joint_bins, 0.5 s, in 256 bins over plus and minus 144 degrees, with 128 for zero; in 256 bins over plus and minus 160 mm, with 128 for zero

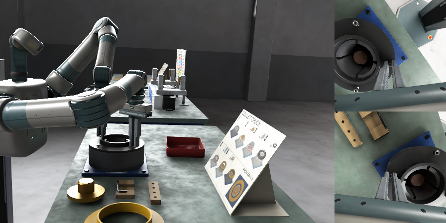R joints 100 24 -82 103 -78 99 -162, 555 -64 119, 0 0 -100, -89 45 0, 11. L joints 144 15 -125 130 130 -51 154, 389 52 118, -1 -1 -100, -94 34 0, 11. Torso joints 544. Base. Camera 756 -1365 520, -6 98 -20, 100 7 5

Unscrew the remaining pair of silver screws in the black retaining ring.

131 128 124 128 130 124 182 51 118 133 139 128 120 117 82 51 127 128 128 128
